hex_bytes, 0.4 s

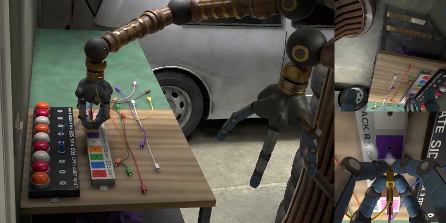R -189 827 1652, -2 100 5, -84 -5 55, 17, tips 0 -17 179, 18 0 179, 1 19 179, -18 -1 179. L 287 563 1050, -9 98 19, -35 15 -93, 195, tips 0 110 179, 110 0 179, 0 -110 179, -110 0 179. Base. Camera 885, 4 42 91, 100 -10 0

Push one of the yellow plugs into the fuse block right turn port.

80D7F7824800800800FDC8008008008008008007F87EF7F180B80C808800800800800800800000800800800800800800800800800800800800800800800
